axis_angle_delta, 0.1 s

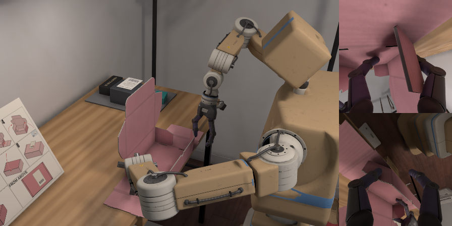R 349 -134 62, 6 16 -98, -82 58 5, 62, tips 0 -39 146, 0 39 147. L 508 90 24, 39 -69 -60, 92 36 18, 75, tips 0 47 146, 0 -45 145. Base. Camera -17 1110 897, 33 -81 -49, -92 -39 3

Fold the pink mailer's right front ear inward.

right position: 3.4 2.8 -0.1; rotation: -0.15 -0.57 -0.81 4.1; gripper: 6.2; thumb: 0.0 -0.1 0.0; index: 0.0 0.0 0.0
left position: 0.0 0.2 -1.0; rotation: 0.82 -0.54 0.20 1.5; gripper: 7.4; thumb: 0.0 -0.2 0.0; index: 0.0 0.1 0.1
base: 0.0 0.0 0.0
